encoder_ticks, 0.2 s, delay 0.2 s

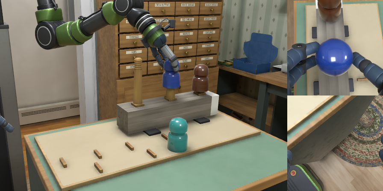R joints -11 4 91 48 -98 39, 515 -7 83, 39 43 -82, 80 -60 7, 126, tips 0 -75 146, 12 74 147, -12 74 147. L joints 32 4 113 6 -67 128, 495 536 209, 7 54 -84, 99 -14 0, 44, tips 0 30 145, 12 -30 146, -12 -32 146. Torso joints 770. Base. Camera 1310 -26 433, -83 47 -32, 49 87 2
1927,2095,3078,2596,939,2487,126,0,-75,146,12,74,147,-12,74,147,2412,2089,3330,2113,1290,3505,44,0,30,145,12,-30,146,-12,-32,146,770,0,0,2048

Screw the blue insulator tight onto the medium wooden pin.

1927,2095,3078,2596,939,2487,126,0,-75,146,12,74,147,-12,74,147,2502,2078,3343,2369,1200,3195,29,0,11,139,12,-15,143,-12,-15,142,770,0,0,2048
